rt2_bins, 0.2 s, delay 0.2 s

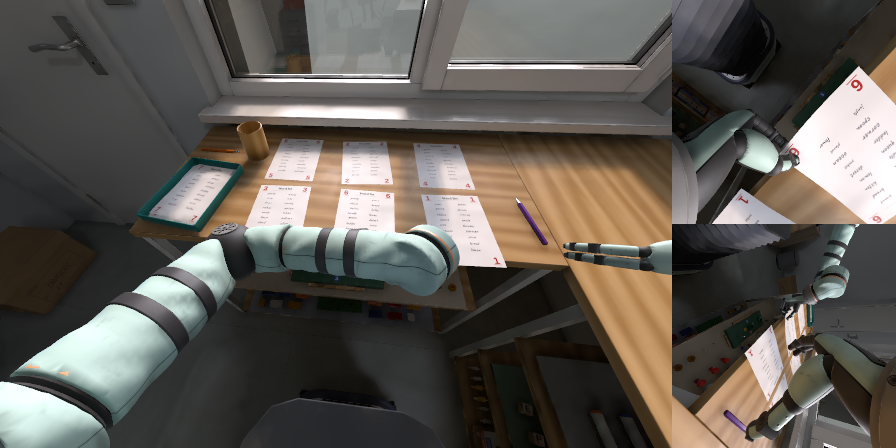R 445 -391 128, 57 0 -82, 0 100 0, 81, tips 13 -19 99, 17 98 99, 3 98 100. L 485 -72 14, 86 -4 -50, 50 -2 86, 0, tips 13 -30 104, 14 -46 106, 5 -37 62. Base. Head 6 36. Camera 234 7 452, 59 9 -80, 10 -99 -3

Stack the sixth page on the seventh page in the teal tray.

0 128 128 128 128 128 128 0 128 128 128 128 128 128 128 128 128 129 127 130 128 128 128 254 128 126 128 128 129 128 128 128 128 128 128 128 128 128
